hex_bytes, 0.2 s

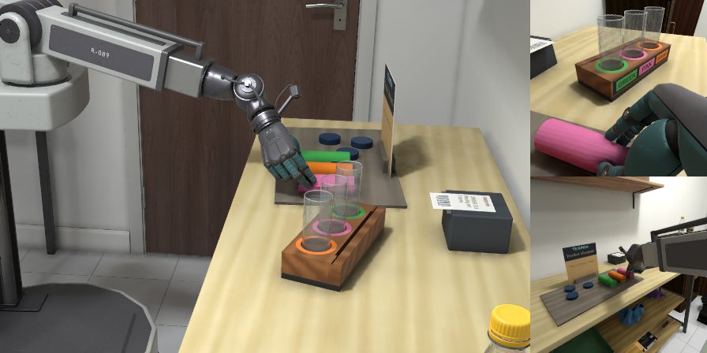R 104 622 1529, 60 80 -2, -4 0 -100, 23, tips 15 23 122, 24 60 122, 7 62 124, -9 32 79, -18 32 70. Base. Camera 668, 1 38 93, 100 -2 0

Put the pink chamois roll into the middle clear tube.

80B8017F4800800800EA4800800800800800800800800800800800800800800800800800800
